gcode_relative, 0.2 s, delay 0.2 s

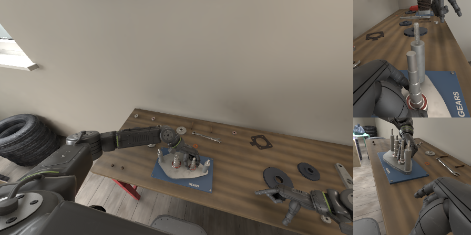R 276 -280 908, -41 40 -82, 70 72 0, 60, tips 13 -10 103, 13 89 104, 5 37 62, -8 34 55, -18 33 50. L 374 -1 858, -51 -26 -82, -44 90 0, 18, tips 12 -17 105, 13 -58 105, 5 -38 52, -8 -36 47, -18 -35 43. Base. Camera 131 18 1428, 67 16 -72, 23 -97 0

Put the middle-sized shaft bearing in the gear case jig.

T1 G91 G1 X0.0 Y0.0 Z0.0 A0.0 B0.0 C0.0 S60.1
T2 G91 G1 X0.8 Y1.4 Z7.3 A0.0 B0.0 C0.0 S4.1
T2 M100 (thumb) -0.9 3.1 -0.2
T2 M100 (index) -0.8 -3.5 0.3
T2 M100 (middle) 0.0 1.0 10.1
T2 M100 (ring) 0.1 2.2 8.0
T2 M100 (little) 0.7 2.0 7.1
